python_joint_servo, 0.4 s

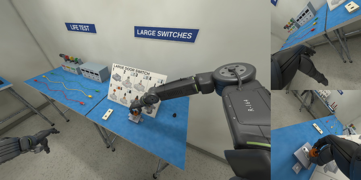R joints 105 37 -130 106 95 -21 -3, 500 -87 57, 0 -1 -100, 42 91 -1, 23, tips 12 22 104, 21 57 105, 6 58 105, -8 33 52, -17 33 47. L joints -11 103 -27 123 32 -27 73, 416 387 36, 0 0 -100, -100 0 0, 81, tips 13 10 103, 18 -89 104, 3 -90 105, -11 -90 102, -24 -88 86. Torso joints 731. Base. Head -10 40. Camera 150 -27 566, 75 -13 -65, -17 -99 -1
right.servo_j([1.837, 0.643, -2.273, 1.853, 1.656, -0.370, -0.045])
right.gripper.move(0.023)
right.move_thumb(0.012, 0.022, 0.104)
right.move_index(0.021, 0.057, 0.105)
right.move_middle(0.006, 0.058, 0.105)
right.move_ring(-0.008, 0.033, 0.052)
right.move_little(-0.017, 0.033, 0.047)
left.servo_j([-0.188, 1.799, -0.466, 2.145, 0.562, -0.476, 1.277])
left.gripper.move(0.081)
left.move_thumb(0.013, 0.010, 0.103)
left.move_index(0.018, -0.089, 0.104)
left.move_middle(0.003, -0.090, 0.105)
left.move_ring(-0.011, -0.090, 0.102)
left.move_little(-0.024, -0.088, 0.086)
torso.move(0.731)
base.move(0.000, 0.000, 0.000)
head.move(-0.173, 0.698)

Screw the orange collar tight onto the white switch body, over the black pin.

right.servo_j([1.674, 0.714, -2.053, 2.020, 0.827, -0.758, 1.098])
right.gripper.move(0.008)
right.move_thumb(0.016, 0.049, 0.093)
right.move_index(0.018, 0.042, 0.101)
right.move_middle(0.005, 0.044, 0.099)
right.move_ring(-0.008, 0.033, 0.049)
right.move_little(-0.017, 0.033, 0.044)
left.servo_j([-0.187, 1.802, -0.468, 2.147, 0.560, -0.474, 1.280])
head.move(-0.174, 0.698)
